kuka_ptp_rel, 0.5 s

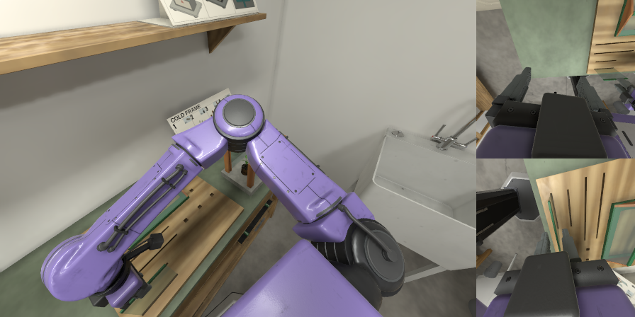R joints 113 0 75 107 -47 -84 20, 310 101 181, 1 0 -100, 97 26 1, 27. L joints 169 79 38 104 -12 -148 82, 400 441 380, 0 0 -100, 0 -100 0, 94. Torso joints 829. Base. Head -37 46. Camera 114 -48 686, 56 -42 -72, -60 -80 0

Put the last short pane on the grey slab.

R: PTP_REL {A1 -3.52, A2 -1.16, A3 -2.92, A4 -0.17, A5 -5.32, A6 2.98, A7 0.25}
L: PTP_REL {A1 -0.09, A2 -0.10, A3 0.04, A4 -0.13, A5 -0.02, A6 0.08, A7 -0.13}
